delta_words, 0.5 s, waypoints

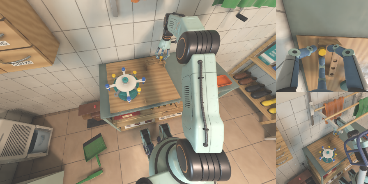R 193 513 632, 0 100 1, -25 1 -97, 35, tips 0 -26 146, 22 12 146, -22 13 146. Base. Camera 596, 0 87 50, 100 0 0

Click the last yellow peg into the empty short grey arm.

R right 0 tipaway 0 close 12t500507500i494497500m506497500 B500500500
